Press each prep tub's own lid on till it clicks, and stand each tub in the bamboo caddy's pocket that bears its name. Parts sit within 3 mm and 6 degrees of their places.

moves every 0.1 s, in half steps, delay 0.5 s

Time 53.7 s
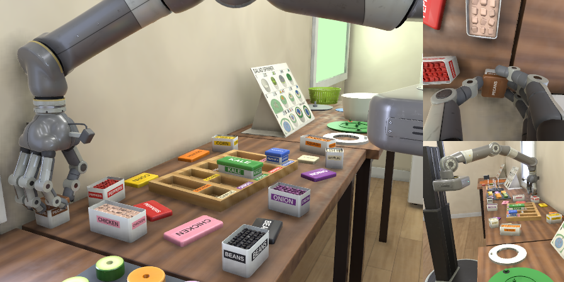C513 R418574444497600496454495411049t500467674i530512672m500539678r470537678e511470428

R529454529500534497500
R530476530500536497500
R529490529500536500500
R531498529500536500500
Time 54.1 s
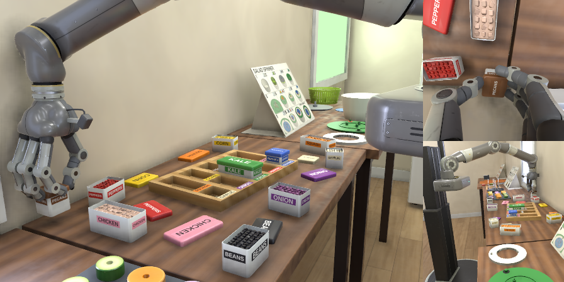C513 R420562445497600497448496415049t500468674i530512672m500540679r470537679e514460426

R531498529500536500500
R530498530502536499500
R530500530500536497500
R530500530499536498500
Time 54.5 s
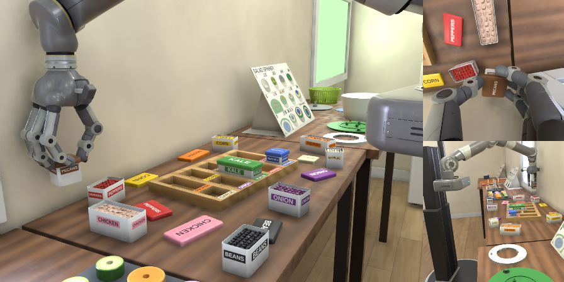C513 R425553451497600497430496429049t500468674i530512672m500540679r470537679e517452426

R529498529500536500500
R530498528500536500500
R530498528500536500500
R530500530502536499500
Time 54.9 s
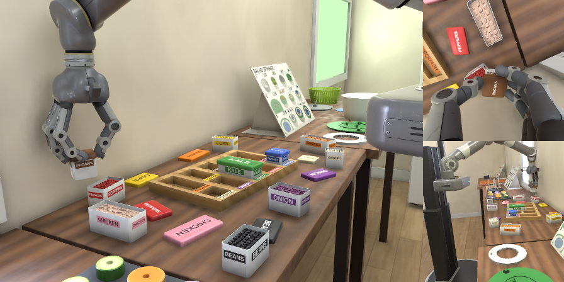C513 R433553458497600499411497455049t500468674i530512672m500540679r470537679e520446427

R530500530500536500500e506490491
R529500529500534500500
R530498528500534500500
R531500529502536499500
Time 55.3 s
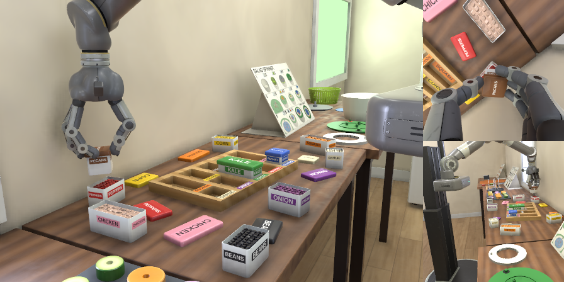C513 R438553464497600499402496478049t500468674i530512672m500540679r470537679e522442427

R530500530502536499500
R530498530500536500500
R530498530500536500500
R531498532500536500500
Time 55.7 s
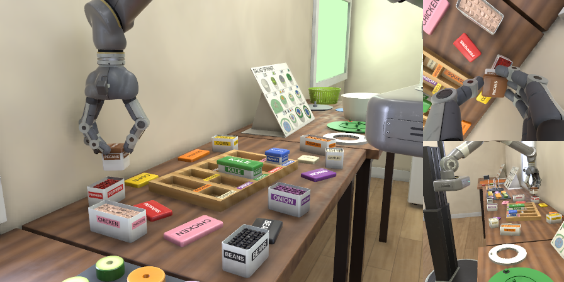C513 R446553471496600500400497509049t500468674i530512672m500540679r470537679e524439426

R529500529500536500500
R529500529500536500500
R530500528500536500500
R530498530502536499500
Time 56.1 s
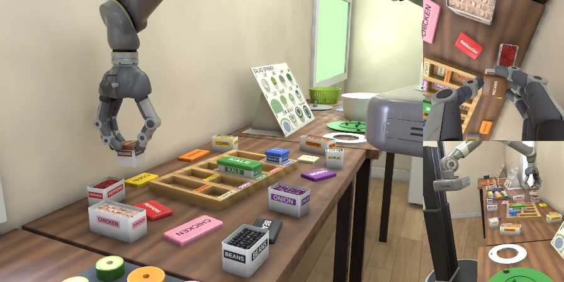C513 R452553478497600501407497537049t500468674i530512672m500540679r470537679e525437426

R530500530502536499500
R530500530500536500500
R530500530500536500500
R529498529500536500500e495504496
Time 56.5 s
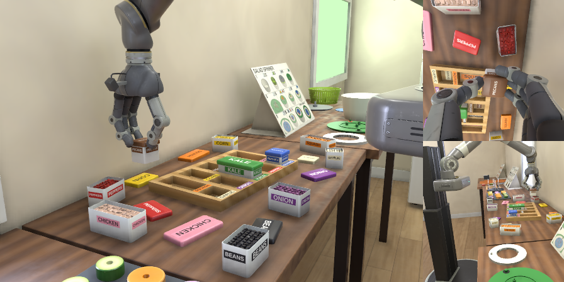C513 R458553484497600502419497559049t500468674i530512672m500540679r470537679e526436426

R529500529500534500500
R530500528500536500500
R531500529500536500500
R529498529502536499500
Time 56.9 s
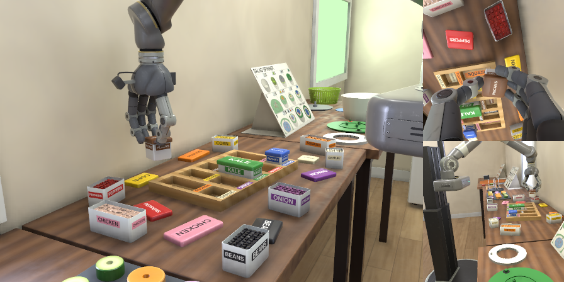C513 R465553491498600503442496581049t500468674i530512672m500540679r470537679e526436427

R529498529502536499500
R529500529500536500500
R530500530500536500500
R530500530500534500500
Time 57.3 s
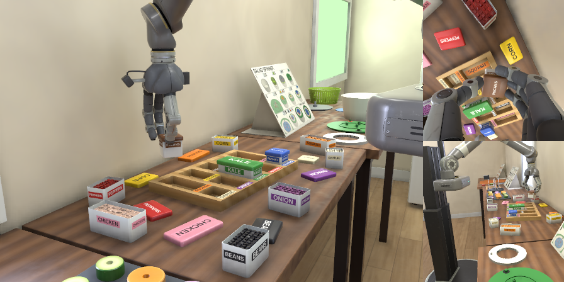C513 R472553498499600503467497594049t500468674i530512672m500540679r470537679e526437427

R530500530500536500500
R531498532500536500500
R529498529500536500500
R529498529500536500500e492516506
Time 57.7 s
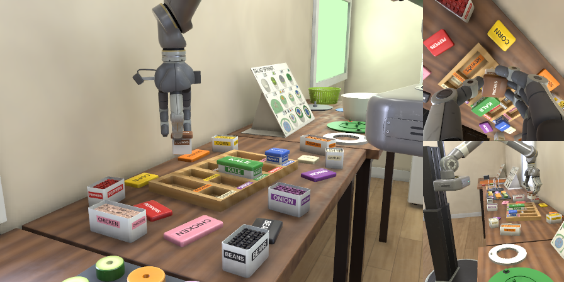C513 R478553504500600504494496600049t500468674i530512672m500540679r470537679e525438428

R529500529502534499500
R529504529502534499500
R527510527500534500500
R525520524500528500500
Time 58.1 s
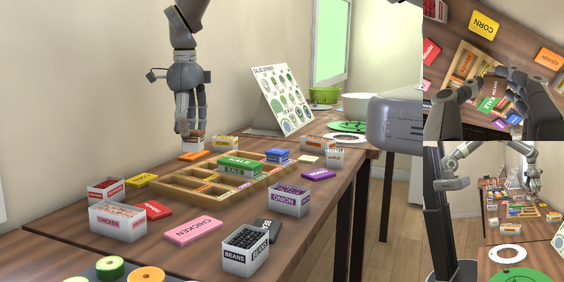C513 R485553511501600503522497597049t500468674i530512672m500540679r470537679e524440430

R519524519500520500500
R509516508500510500500
hold
Rt500537484m500468491r500471491
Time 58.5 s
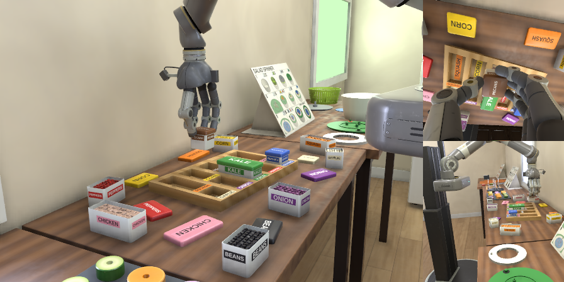C513 R491553518502600503548496588049t500468674i530511672m500540679r470537679e523443432

hold
hold
hold
R499524496
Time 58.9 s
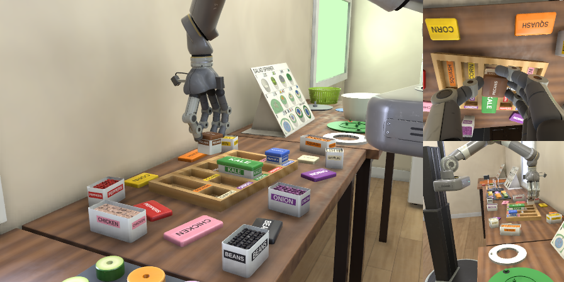C513 R494557521502600503559497581049t500468674i530511672m500540679r470537679e522446434

R497548492
R498552494
R500542497
R503536500
R501534502t500529489m500476494r500478494
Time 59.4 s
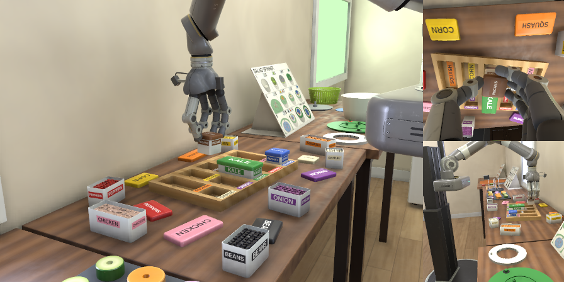C513 R494557521502600503559496581049t500468674i530511672m500540679r470537679e522446434

R498522497t500510498m500492499r500492499
Rt500499500i500501500m500501500r500501500
Rt500498500i500502500m500502500r500501500
R500500500t500497500i500504501m500502500r500502500
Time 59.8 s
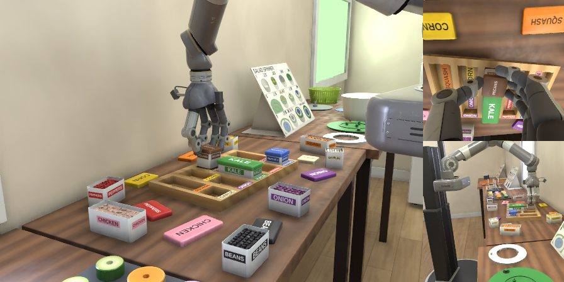C513 R494568520502600503559496581049t500468674i530511672m500540679r470537679e519451435

Rt500496500i500505501m500503500r500503500
Rt500492501i500520504m500505500r500505500
Rt500492501i500523504m500502499r500503499
Rt500495501i500520504m500499500r500499500
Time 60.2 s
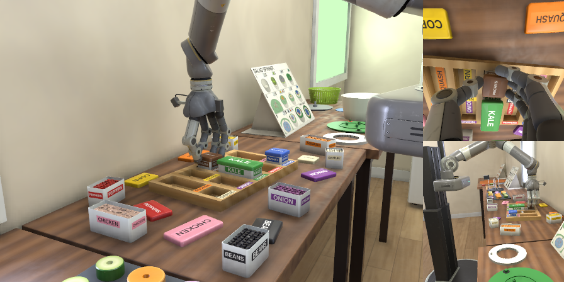C513 R494572520502600503558496581052t500466675i530512672m500542679r470540679e518453436

Ri500512502m500495499
Rr500497500
hold
hold
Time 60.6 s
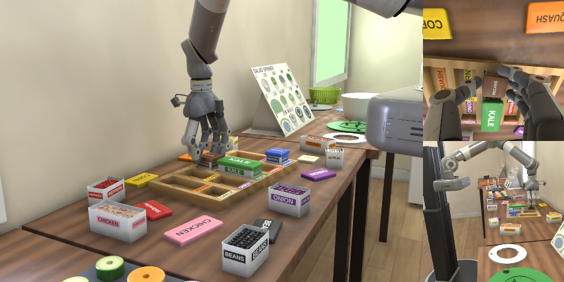C513 R494572520502600503559496581062t500461675i530524675m500546679r470543679e518453436

Rm500499500
R500490500i500501500
R501470502
R497460490500494500500t500491500i500509500m500508500r500508500e505480484
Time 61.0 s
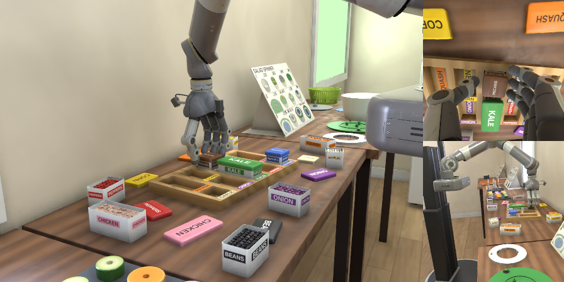C513 R494572520502600503559496581061t500457676i530540678m500542678r470542678e518453436

R489464471500484500500t500484500i500516500m500515500r500515500
R478478454500474500500
R473490443500468500500
R475498442499466498500i500503500
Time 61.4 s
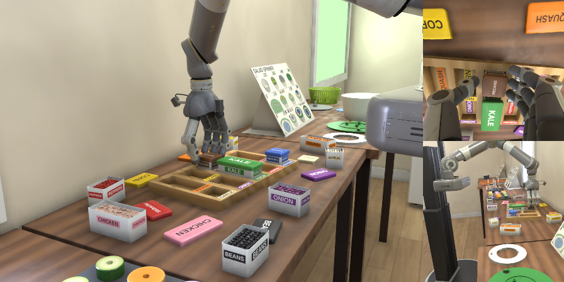C513 R494570520502600503559496581061t500457676i530540678m500542678r470541678e519451436

R472500439499464498500
R473500436498464501500
R473500436498464501500
R474500437500464500500
